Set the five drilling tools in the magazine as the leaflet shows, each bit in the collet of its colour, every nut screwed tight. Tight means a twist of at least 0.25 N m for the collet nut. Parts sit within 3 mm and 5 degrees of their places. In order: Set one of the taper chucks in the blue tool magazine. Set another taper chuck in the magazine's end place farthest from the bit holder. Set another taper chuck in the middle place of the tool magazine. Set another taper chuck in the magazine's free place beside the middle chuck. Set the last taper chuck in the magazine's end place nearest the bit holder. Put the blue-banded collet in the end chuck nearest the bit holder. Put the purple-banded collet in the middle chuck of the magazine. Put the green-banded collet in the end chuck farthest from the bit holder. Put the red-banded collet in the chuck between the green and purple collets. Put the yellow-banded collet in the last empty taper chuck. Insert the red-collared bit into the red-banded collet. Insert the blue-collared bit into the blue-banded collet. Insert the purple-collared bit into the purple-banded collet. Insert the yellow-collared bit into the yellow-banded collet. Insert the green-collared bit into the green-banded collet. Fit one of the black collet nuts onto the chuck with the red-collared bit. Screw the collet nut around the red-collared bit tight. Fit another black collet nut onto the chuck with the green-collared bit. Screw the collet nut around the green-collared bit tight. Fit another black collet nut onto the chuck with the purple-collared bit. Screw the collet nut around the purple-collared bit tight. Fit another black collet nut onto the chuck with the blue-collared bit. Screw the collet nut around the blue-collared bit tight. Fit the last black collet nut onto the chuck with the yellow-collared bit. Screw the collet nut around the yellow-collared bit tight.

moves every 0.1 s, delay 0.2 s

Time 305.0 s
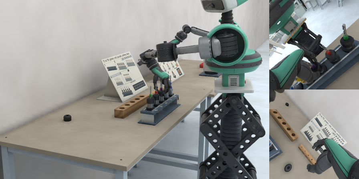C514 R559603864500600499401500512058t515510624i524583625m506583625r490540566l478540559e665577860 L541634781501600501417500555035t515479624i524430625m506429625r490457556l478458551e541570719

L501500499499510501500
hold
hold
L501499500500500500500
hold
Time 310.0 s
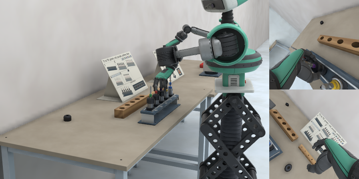C514 R559603864500600499401500512058t515510624i524583625m506583625r490540566l478540559e665577860 L541634782500600500582500557039t515482625i524428626m506427626r490460566l479461559e541575715

L501499499501555499500t501476494i499510497m500512496r500500497e488475460
L501499499501555500500t501474493i499512497m500513496l501500497
L501499499501554500500t500474493i498513497m500514496r500500497e495479455
L501499499501554499500r500500497l501499497
L501499499501555499500i498513497e501480459
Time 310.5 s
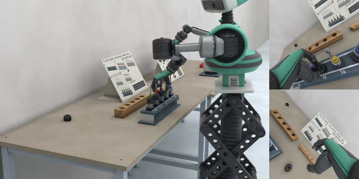C514 R559603864500600499401500512058t515510624i524583625m506583625r490540566l478540559e665578860 L541635782500600499594500465035t516479624i524429625m506429625r490460563l479461557e535564698

L501499499501554499500m500514495r500500497l500500498
L502499499501551499500l500500498e503468488
L501498499501541499500r500499497l500500498
Re500500500 L500498499501530500500e504469510
L499498500501524500500
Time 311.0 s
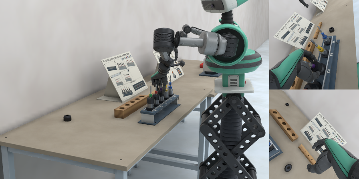C514 R559603864500600499401500512058t515510624i524583625m506583625r490540566l478540559e665578860 L541635781500600499524499403035t515478624i524429625m506428626r490460559l479460553e535551682

L499498500501522500500m500515495r499499499l500499499e499507499
L499498500500524500500e496537486
L499499499500530499500t500481495i499510497m500512496r500499499e497555484
L500499498500535499500t500483496i499509498m500511496r500499499l500499499e500556493
L500500498500540500500t500480495i499510498m500512496
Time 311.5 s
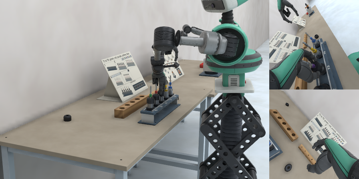C514 R559603864500600499401500511058t515510624i524583625m506583625r490540566l478540559e665577860 L542635781499600499477499403035t516479624i524429625m506429626r490458557l478459552e535550682

L500500499500546500500t500478494i498511497m500513495r500499499
L500500499500552500500t500475493i498513497m500515495
L500500499500555500500
L500500499500555500500e504501553
L500499499499555501500
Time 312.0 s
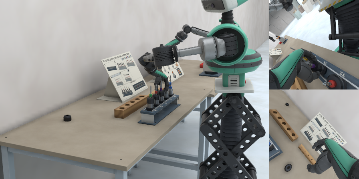C514 R559603864500600499401500512058t515510624i524583625m506583625r490540566l478540559e665577860 L541634781500600501412500452035t515478624i524430625m506428625r490457556l478458551e536570690

L500499499499555501500t502477494i498511497m500514495
L500500499499555501500t501482496i498509498m500512496
L500500499500555501500t502479495i498510498m500513496
L499499499500555501500t502476493i499511497m500514495e514503531
L499499500499546500500t501474493i499512497
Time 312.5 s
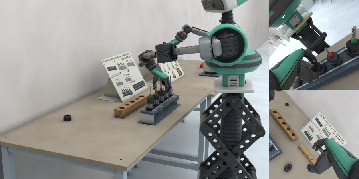C514 R559603864500600499401500512058t515510624i524583625m506583625r490540566l478540559e665577860 L541634781500600501413500549035t515479624i524430625m506429625r490457556l478458551e540571716

L500499500499525501500
Li498511497
L500499499500502501500t500476493
Lt500481495i498508498m500511496
hold
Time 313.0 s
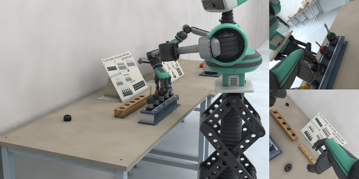C514 R559603864500600499401500511058t515510624i524583625m506583625r490540566l478540559e665577860 L541634781500600501449500586035t515479624i524430625m506429625r490457556l478458551e545571725

Lt500489498i499504499m500506498
L500499500500499500500t500498500i500501500m500501500
L500499500500496500500t500501500i500499500m500499500
L500500499500489500500t500501500i500499500m500499500
L500500499500477500500t500501500i500498500m500498500
L500500500500462500500t501502500i500498500m500498500
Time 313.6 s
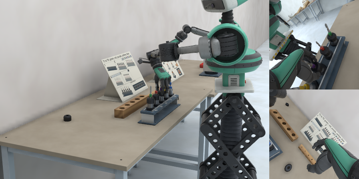C514 R559603864500600499401500512058t515510624i524583625m506583625r490540566l478540559e665577860 L541634781500600500446500584039t515482624i524429626m506427626r490457556l478458551e545571725

L500500499500452500500t501504500i500494500m500495500r500501502l500501502e489509473
L501500499500448500500t500503500r500501503l500501503
L501499499500447500500t500501500r500502507l501503504e488509456
L501499499501447500500r500500505l501501505
L500499500501447500500r500501503e493507448
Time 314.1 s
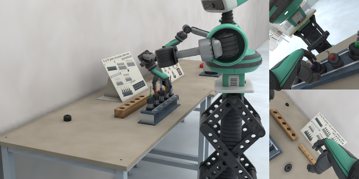C514 R559603864500600499401500512058t515510624i524583625m506583625r490540566l478540559e665577860 L541634781499600500403499522048t515485624i524423626m506423626r490458558l478459553e541575714

L500500500501447499500r500500502l500500503
L500500500501447500500r500500502e499501449
L501500500501447500500r500500502l500500502
L501499500501448500500r500500502
L501499500501452500500e502488468
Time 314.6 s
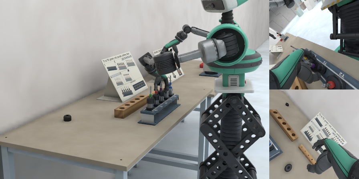C514 R559603864500600499401500512058t515510624i524583625m506583625r490540566l478540559e665577860 L541634781499600499427498431048t515485624i524422625m506422626r490459564l478461558e537578688

L501499500501455500500r500500501e502491477
L502500500501457500500
L502500501500458500500
L501500501500456501500
L500500501500452501500
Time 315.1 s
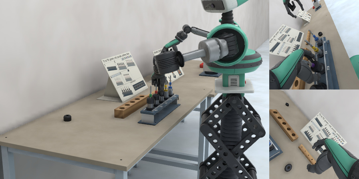C514 R559603864500600499401500512058t515510624i524583625m506583625r490540566l478540559e665578860 L541635781501600499505499400048t515485624i524422625m506422626r490459565l478461559e538575673

L500499501500448501500
L500499501499447501500
L500500501499447501500
L500500501499447501500e506519547
L500500500498448501500
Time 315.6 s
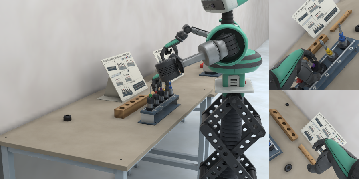C514 R559603864500600499401500512058t515510624i524583625m506583625r490540566l478540559e665578860 L541634781501600500583499444048t515485624i524422625m506422626r490459565l478461559e540585681

L500500500498452501500e510513546
L501500500498454500500e501488545
L501499500498452500500e491454547
L499498500498452501500e492444545
L498497499498469501500e498465528
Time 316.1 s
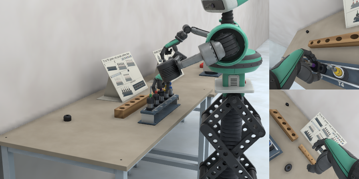C514 R559603864500600499401500512058t515510624i524583625m506583625r490540566l478540559e665577860 L541635782501600501595498531048t515485624i524422625m506422626r490459566l478461559e543590704

L500498499499488500500
hold
hold
L500499500t500497500i499503500m500503500
L499499501t500495500i499505500m500506500
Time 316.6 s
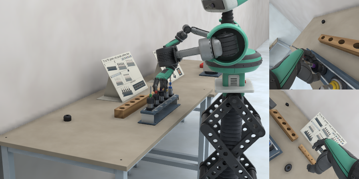C514 R559603864500600499401500511058t515510624i524583625m506583625r490540566l478540559e665577860 L541634781500600500577500564048t515485624i524422625m506422626r490459566l478461559e541575716

L500499501500501500500t500495500i500505500
Lt500499500i500505500m500506500
L500500500500501500500t500501500i500505500m500506500
L499500500500505500500t500499500i500501500m500501500
L500500500500523500500t501489498i500504499m500504498r500500499l500500499
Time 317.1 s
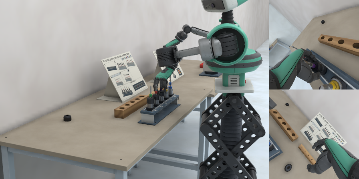C514 R559603864500600499401500512058t515510624i524583625m506583625r490540566l478540559e665577860 L541634782500600500578500563039t515482625i524428626m506428626r490459566l478461559e541575716

L501500501500543500500t501478495i499508498m500508496r500500497l500500497e487479474
L501499500500553500500t502473493i499512497m500513495l501500497
L500499499500554500500r500500497e488475461
L500499499501554499500t501475493i498513497m500514495r500500497l501499498
L500499500501554499500l500499498e495479455
